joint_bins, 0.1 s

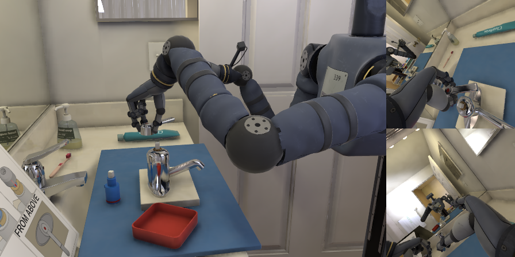R joints 6 15 18 141 43 -53 64, 494 -227 290, 62 78 -5, 75 -58 30, 96, tips 15 -12 123, 21 106 124, 4 106 125, -13 107 122, -28 104 102. L joints 77 21 -61 95 58 -83 30, 583 3 179, 2 1 -100, -83 56 -1, 22, tips 15 -29 123, 25 -63 125, 5 -69 125, -10 -43 56, -22 -42 51. Torso joints 621. Base. Camera 493 870 453, -2 -95 -31, -100 3 -1

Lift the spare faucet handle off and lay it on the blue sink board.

128 128 128 128 128 128 128 255 128 128 128 128 128 128 128 128 128 128 128 128 128 128 128 129 122 125 124 118 123 143 21 128 128 128 128 128 128 128 128 128 128 128 128 128 128 128 128 128 128 128
